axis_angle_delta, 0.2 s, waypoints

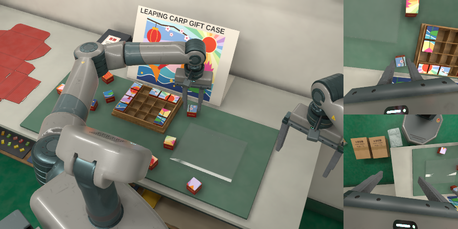R 579 -160 1051, -1 0 -100, -12 99 0, 128. L 642 305 856, 0 0 -100, -58 81 0, 42. Base. Camera -91 -339 1921, 46 47 -75, 71 -70 -1

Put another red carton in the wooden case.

right position: 0.0 0.0 0.0
left position: 0.0 0.0 -0.8; rotation: 0.77 -0.42 0.47 0.2
base: 0.0 0.0 0.0
